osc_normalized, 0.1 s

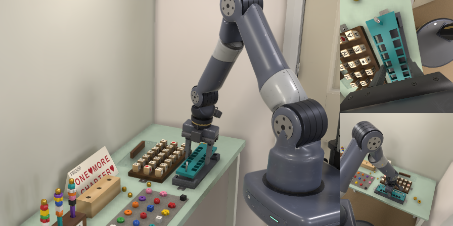R 140 -403 48, 3 -8 -100, -67 74 -8, 59. Base. Camera 940 1095 836, -40 -85 -35, -91 42 2

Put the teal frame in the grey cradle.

[-0.003, 0.005, -0.011, -0.003, -0.013, -0.014, 0.11, 0.000, 0.000, 0.000]
